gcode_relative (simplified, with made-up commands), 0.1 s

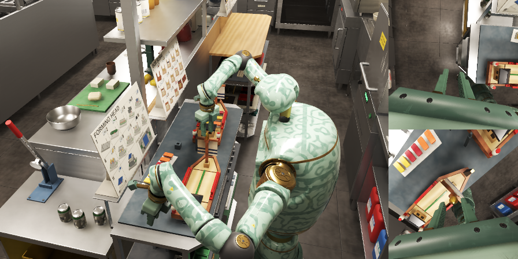R 375 -167 1148, 1 -1 -100, -49 -87 1, 36. L 424 398 1177, 25 -5 -97, -18 -98 0, 24. Base. Camera 69 1137 2081, 22 -79 -57, -97 -26 -2

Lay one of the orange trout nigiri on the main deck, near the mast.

T1 G91 G1 X0.1 Y0.0 Z3.9
